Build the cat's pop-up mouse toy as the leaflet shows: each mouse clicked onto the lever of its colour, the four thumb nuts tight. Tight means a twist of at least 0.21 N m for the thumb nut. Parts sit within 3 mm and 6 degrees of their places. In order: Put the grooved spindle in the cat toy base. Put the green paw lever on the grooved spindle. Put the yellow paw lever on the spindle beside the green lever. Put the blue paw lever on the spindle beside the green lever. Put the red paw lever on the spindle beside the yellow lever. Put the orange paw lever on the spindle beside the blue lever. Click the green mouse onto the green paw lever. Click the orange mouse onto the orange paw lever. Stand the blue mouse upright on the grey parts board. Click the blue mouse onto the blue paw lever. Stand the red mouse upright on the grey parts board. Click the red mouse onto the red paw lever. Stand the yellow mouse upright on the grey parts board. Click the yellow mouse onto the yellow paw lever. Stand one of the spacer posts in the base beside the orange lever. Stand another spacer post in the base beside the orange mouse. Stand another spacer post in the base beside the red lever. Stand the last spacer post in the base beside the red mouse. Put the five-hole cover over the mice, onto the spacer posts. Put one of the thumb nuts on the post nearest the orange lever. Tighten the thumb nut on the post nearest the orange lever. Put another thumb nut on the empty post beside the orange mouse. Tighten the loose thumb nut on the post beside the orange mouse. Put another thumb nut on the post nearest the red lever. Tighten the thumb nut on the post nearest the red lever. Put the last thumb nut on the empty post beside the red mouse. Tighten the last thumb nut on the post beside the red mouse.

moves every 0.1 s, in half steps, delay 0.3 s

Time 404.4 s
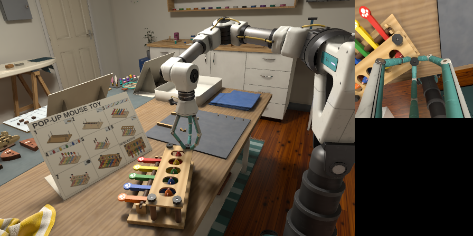C526 R505628445501600500599499517021t500484699i516509699m486509699e550528516

R502498498500656502500
R502498498500656502500i481491493m514491494
R502498498500656500500e502490500
R502498498500656500500
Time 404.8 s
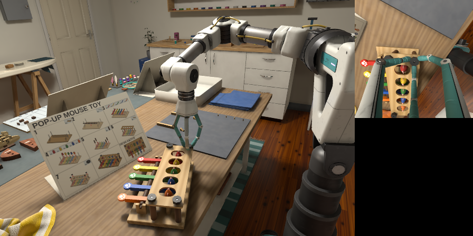C526 R505628445500600500575500434021t500484699i516509699m487509699e550527515

R502498498500648500500t500510497i486493495m511494496
R502498496500606500500t500503499i495497499m504498499
R502498496500558500500t500499500i501500500m500501500
R502498496500524500500t500499500i501501500m499501500
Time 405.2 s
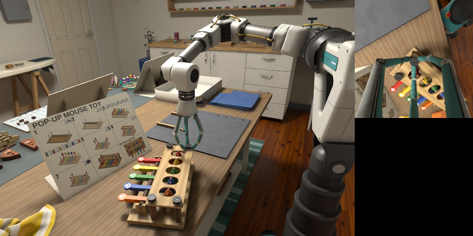C526 R505628445500600500486500401021t500483699i516509699m486508699e550524515

R502498498500500500500t500499500i501502500m498501500
R502498498500454500500t500499500i502502500m498501500
R502496498500404500500t500495500i504503500m496502500
R502496496502366500500i503502500m496502500e502506504
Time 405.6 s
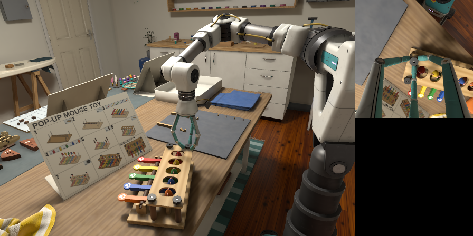C526 R505628445500600500462500408026t500480700i518510699m485509699e550524515

R502494496502350500500m496502500
R502494496502346500500
R502494496500344500500e504510506
R502498498500344498500
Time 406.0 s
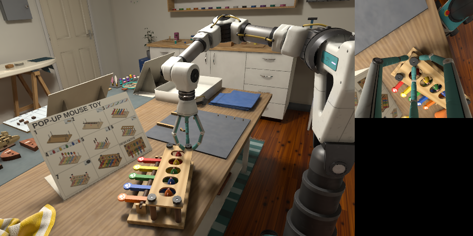C526 R505627445500600500513500401035t500475700i521512699m481511699e550525515

R502498498500344498500e504506506
R500498498500344500500
R502498498500344500500
R502498498500344500500
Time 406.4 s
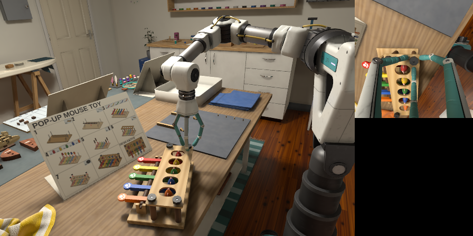C526 R506627445500600500585500447036t500475700i521512699m479512699e550526515

R502498498500344500500e504508506
R500498498500344500500
R502498498500344500500
R502498498500344500500e502504502
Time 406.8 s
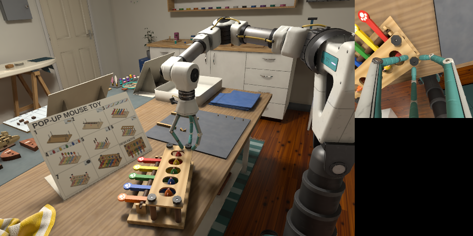C526 R506627445500600500594499533036t500475700i521512699m479512699e551527516

R502498498500344500500
R502498498500344500500
R502498498500344500500
R502498498500344498500e504508506
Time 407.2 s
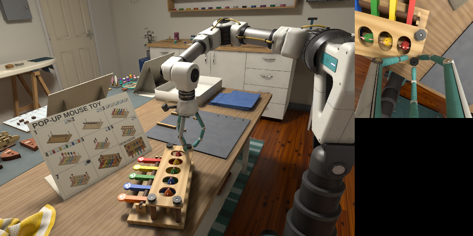C526 R506627445500600501534499594036t500475700i521512699m479512699e551528516

R502498498500344498500
R500498498500344500500e502504502
R500498498500344500500
R500498498500344500500
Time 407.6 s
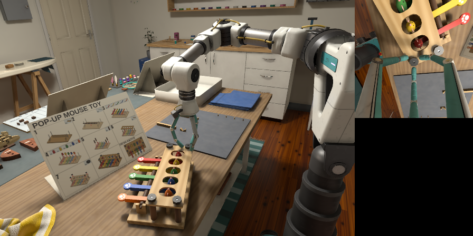C526 R506627445500600500448500585036t500475700i521512699m479512699e551529517

R502498498500344500500e502506502
R502500496500344500500
R502500496500352500500t500503500i498499500m501499500
R502500498500392500500t500505500i496498500m506496500
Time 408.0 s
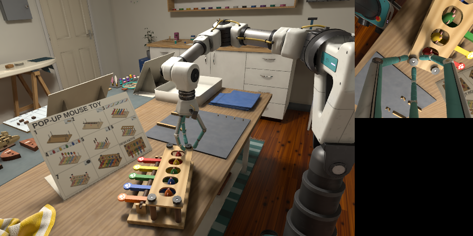C526 R505627445500600500401500513036t500475700i521512699m479512699e551530517

R502500498500440498500t500505500i496498500m503498500
Rt500505500i496498500m503498500
Rt500505500i496498500m504498500
Rt500501499i497498500
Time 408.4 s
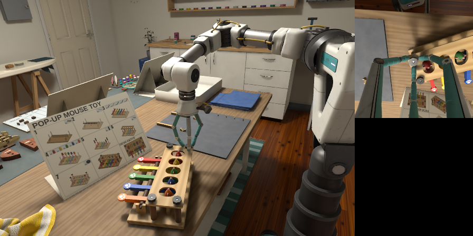C526 R505627445500600500420500440027t500480700i518511699m483510699e551531517

Rt500504498i497498499m503498499
Rt500510496i491494496m510495496
Rt500515496i485491494m516491494
Rt500513496i487492495m514492495
Rt500510497i490494496m510493496
R500496496500526502500e500494498
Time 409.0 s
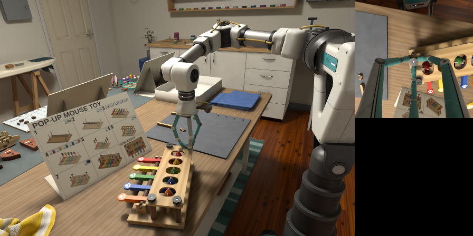C526 R506628445501600500422501437022t500483699i514509699m485509699e551531517

R500496496500574502500m510492496
R500496498500618502500
R500496498500642500500e504496504
R500496498500652500500
R500496498500656500500t500511497i489493496m512491495
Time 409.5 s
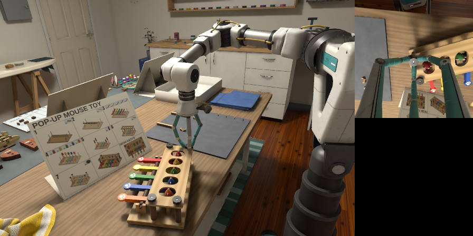C526 R506628445500600500414500449022t500483699i514509699m484509699e551531517

R500498498500656502500t500512496i487492495m514490494e504496504
R502498498498656502500t500514496i485491494m516489494
R502496498498656502500
R502496498500656502500e504496504
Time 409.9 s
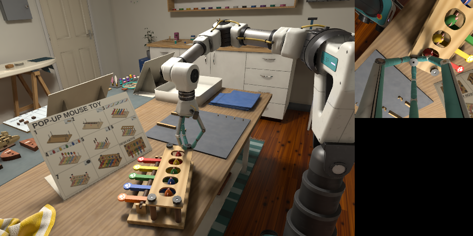C526 R505628445500600500404500529022t500483699i514509699m484509699e551530517

R502498498500656500500
R502498498500656500500
R502498498500658500500e502496502
R502498498500658502500
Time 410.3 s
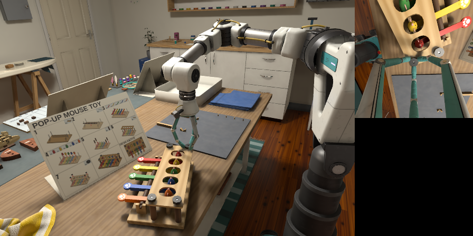C526 R506628445499600499463500593021t500483699i514509699m485509699e551530517

R502498496500656502500
R502498496500656502500e502494502
R502496498498656500500
R502496496498658500500
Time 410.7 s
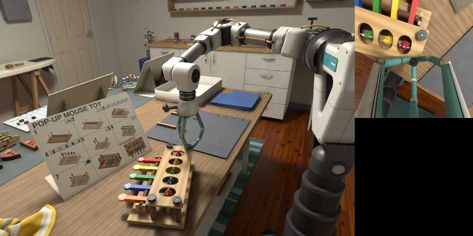C526 R506628445499600500549500587021t500483699i514509699m485509699e551529517

R502498496500658500500e500494500
R502498496500656500500
R500498496500656500500t500513496m514488494
R500498498500656500500e500496500
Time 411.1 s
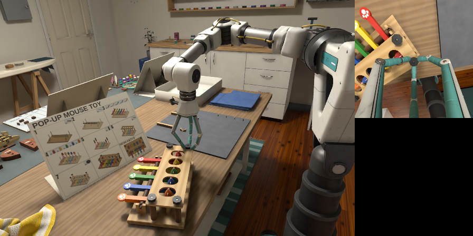C526 R506628445499600500599501517021t500483699i514509699m485509699e551528516

R500498498500656500500
R500498498500656500500
R502498496500656500500e502494502
R502498496500656500500
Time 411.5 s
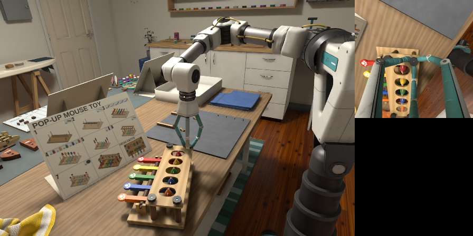C526 R506628445500600501575501434021t500483699i515508699m485508699e550527516

R502498496500630500500t500507498i492495497m508495497
R502498496500582500500t500501500i501500500m501500500
Rt500499500i501501500m499501500
R502498498500514500500t500499500i501501500m499500500
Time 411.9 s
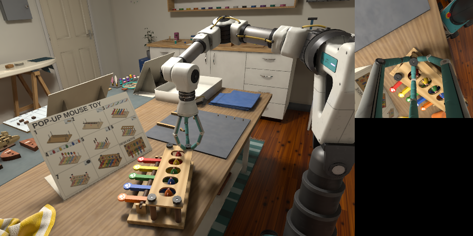C526 R506628445500600501486501401021t500483699i514508699m484508699e550526515

R502496498500480500500t500499500i502501500m498500500
R502496498500432500500t500498500i502502500m498501500e504502504
R502496498500390500500t500496500i504502500m496502500
R502496498500366500500t500496500i503502500m497502500
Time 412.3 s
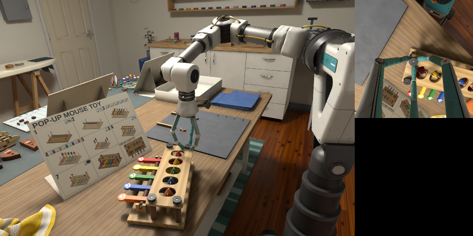C526 R506628445500600501461501408026t500480699i516509699m483510699e550526515

R500496500500358500500e506508508
R500496500500356500500i501501501
R500496498500354502500m500501500
R502496498500354500500i501500500e506504508
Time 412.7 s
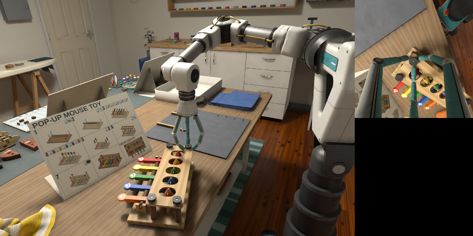C526 R506628445500600501510500400034t500476700i520511699m479511699e550526515

R502496498500354500500
R502496498502354500500
R502498498502354500500e504506506
R502498498500354500500
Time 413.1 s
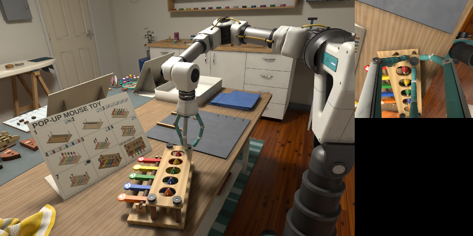C526 R505627445500600500580500440036t500475700i521512700m479512699e551528516

R500498498500354500500e504502504
R500498498500354500500
R502498498502354500500
R502498496502354500500
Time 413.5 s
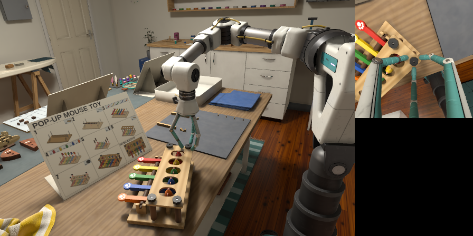C526 R506627445500600500598500519036t500475700i521512699m479512699e551528516

R502498498500354500500e502506502
R502498498500354500500
R502498498500354500500
R502498498500354500500
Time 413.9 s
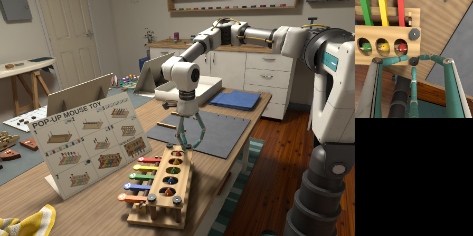C526 R505627445500600501552500585036t500475700i521512699m479512699e551529516

R502498498502354500500e502504502
R500498498502354500500
R500498496502354500500
R502500496500354500500
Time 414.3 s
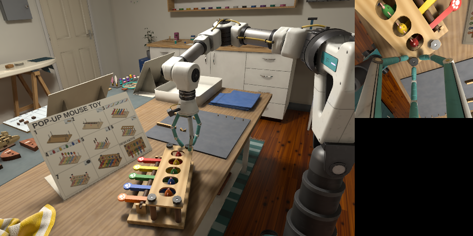C526 R506627445499600500472500596036t500475700i521512699m479512699e551530517

R502500498500354498500e502502502
R502500498502354500500
R502500498502378500500t500505500i496498500m504498500
R502498496500422500500
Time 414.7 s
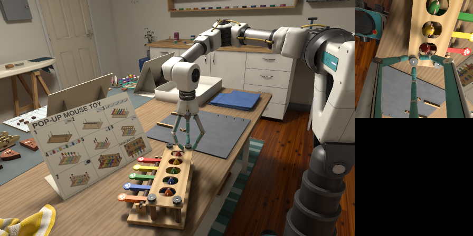C526 R505627445499600500410499544036t500475700i521512699m479512699e551530517

Rt500505500i496498500m504498500
R500498498t500505500i496498500m504497500
Rt500501500i496498500
Rt500502499i499499499m502499499
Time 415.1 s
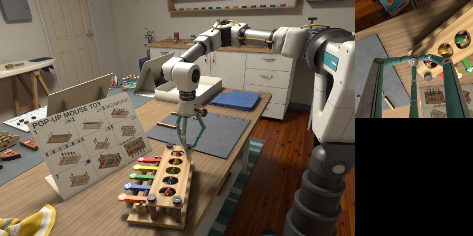C526 R506628445499600500403499475029t500480700i519510699m482511699e551530517

Rt500507498i494497498m507496498
Rt500512496i490494496m512494496
hold
hold
R500498498500548500500t500515495i484491494m517490493
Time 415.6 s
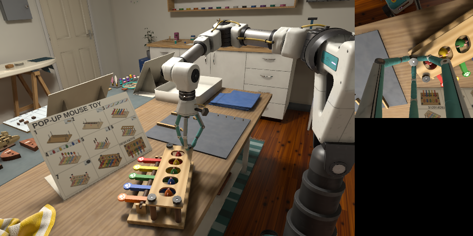C526 R505628445500600500405500470023t500481700i515508699m484509699e551531517

R500498498500596500500t500518494i479488492m521488491
R500498496500632500500t500519494i478488491m522487491e500496500
R500496496502644502500
R500496496502648502500t500519493
R500496498500648502500
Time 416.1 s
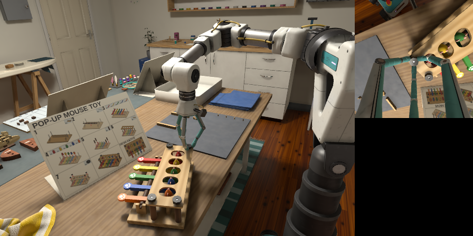C526 R506628445500600500400500491021t500483699i515508699m486509699e551531517

R500498498500650502500e502498502
R500498498500650502500
R500496498500650502500
R500496500500650502500e504496504
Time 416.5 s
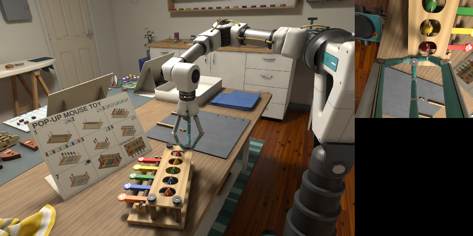C526 R506628445500600501426499567021t500483699i515508699m485509699e551530516

R500498500500650502500
R502498500500650500500
R502498500500650500500e502496502
R502496500500646500500t500517494i478487490m522487490
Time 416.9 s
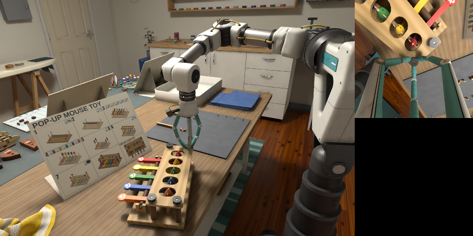C526 R506628445500600501502499600021t500483698i515509699m486509699e551530516

R502496500500626502500
R502496498500602502500
R502496498500584500500
R502496498500576500500
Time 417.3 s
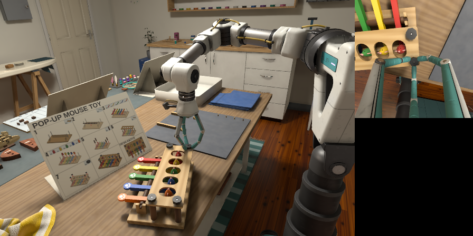C526 R506628445500600501576499564021t500483698i515508699m486509699e551529516

R502496498500574500500t500515496i481489493m518489493e500496498
R502496498500574500500t500512496i484492494m514491494
R502496498500574500500
R502498498500574500500i483494494m513488494
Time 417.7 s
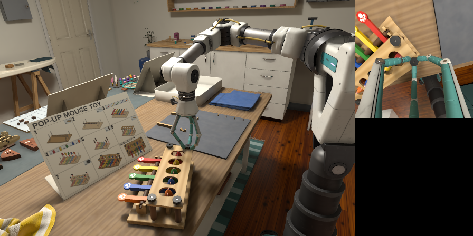C526 R506628445500600500599500516021t500483698i515508698m486509699e551529516

R504498498500572500500i482496494m512486494
R504496496500572500500i480497494m512484494
R502496496500572500500t500514496i478496493m514482493
R502496496500574500500t500517495i475496491m516480491e502494502
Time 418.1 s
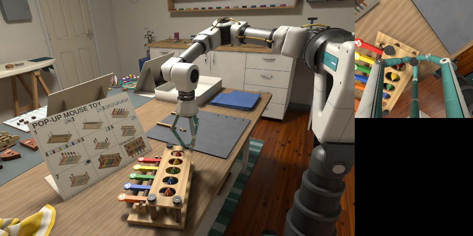C526 R505628445501600500595500469021t500483698i516505698m488512698e551528516

R502496496500574500500t500518494i474497491m517479490
R502496496502574502500i473498491m516478490
R502496496502574500500i473499491m516476490
R502496496500570500500i472501491m515475490
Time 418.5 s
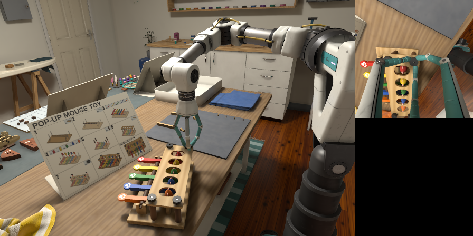C526 R506628445501600500578499437020t500484698i516504698m488512698e551528516

R500496496500550500500
Rt501517494i472503491m514473490
R500496496500512500500t501517494i471504491m513471490
Rt501517494i471506491m512470490
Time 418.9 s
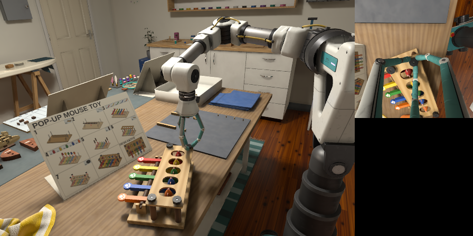C526 R506628445500600500546500411020t500484698i516503698m489513698e551527516

R502498498500500500500
hold
hold
hold
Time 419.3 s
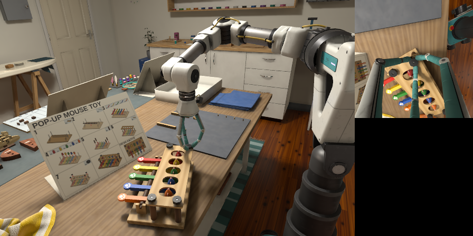C526 R506628445500600500535500407020t500484698i515503698m488513698e551527516

hold
R500498496500500500500t501512496i480502494m511481493
Rt500503499i494501499m503494499
Rt500499500i500501500m499500500
R502494496t500499500i501501500m498500500
R502476498t500499500i501502500m497500500
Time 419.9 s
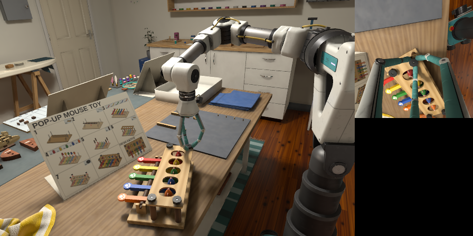C526 R506628445500600500537500407020t500484698i515503698m488513698e551527516

R502450498t500498500i501503500m498501500
R502416498t500495500i504506500m495501500
R502394498i504506501m495500501
R502394498t500496501i503506501m495499501
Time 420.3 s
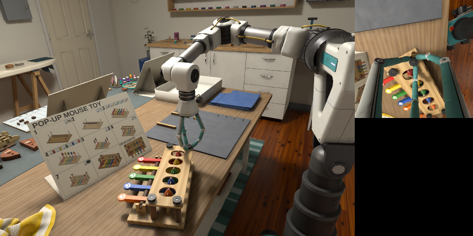C526 R506627445501600500537500407025t500481699i518503698m486514699e551527516

R502412498
R502444498m498499500
R502470498i500501500
hold
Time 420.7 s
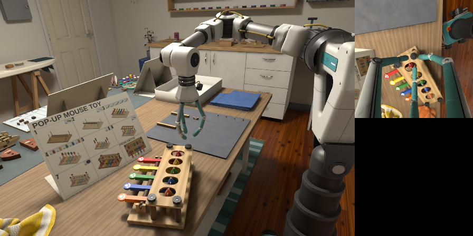C526 R506612445500600500537500407035t500476699i522510699m480514700e553520517

hold
R502496496500500502500
hold
hold
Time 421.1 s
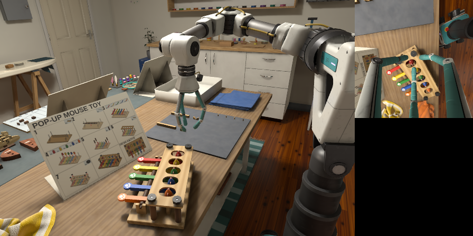C526 R506605445500600500537500407037t500475700i522512699m478513700e555518518

R500498498
hold
hold
hold
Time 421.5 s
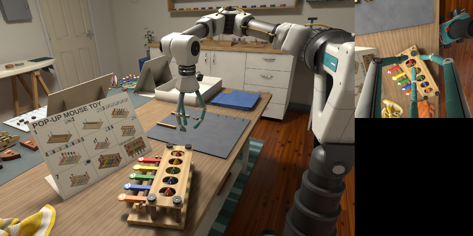C526 R506605445500600500537500407037t500475700i522512699m478513700e555517518

hold
hold
hold
hold
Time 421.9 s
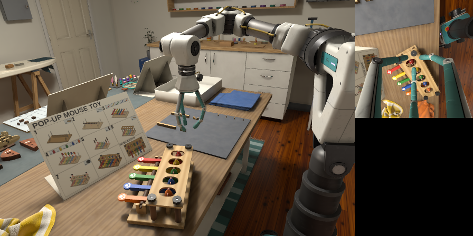C526 R506605445500600500537500407037t500475700i522512699m478513700e555517518

hold
hold
hold
hold
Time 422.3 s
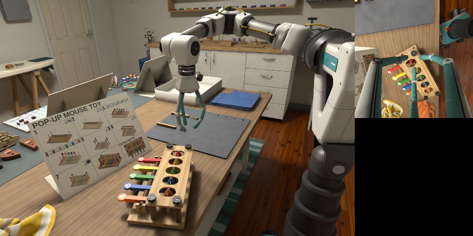C526 R506605445500600500537500407037t500475700i522512699m478513700e555517518

done
